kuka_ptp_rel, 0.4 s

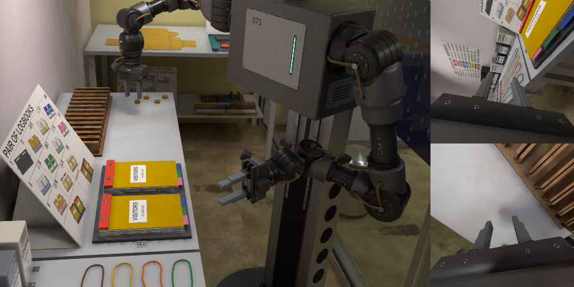R joints 89 110 -111 106 -69 -6 -124, 180 -663 931, 0 0 -100, 47 -88 0, 43. L joints -12 17 -70 128 69 -7 -109, 365 113 969, 99 -6 -10, -10 1 -100, 40. Torso joints 827. Base. Camera 1024 861 1616, -57 -68 -46, -78 62 5

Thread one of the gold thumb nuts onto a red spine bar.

R: PTP_REL {A1 -1.02, A2 3.38, A3 -1.28, A4 -14.93, A5 2.79, A6 6.04, A7 -11.80}
L: PTP_REL {A1 -0.03, A2 -0.07, A3 -0.02, A4 0.53, A5 0.06, A6 -0.15, A7 -0.57}
SET_torso({t1 -2.5})
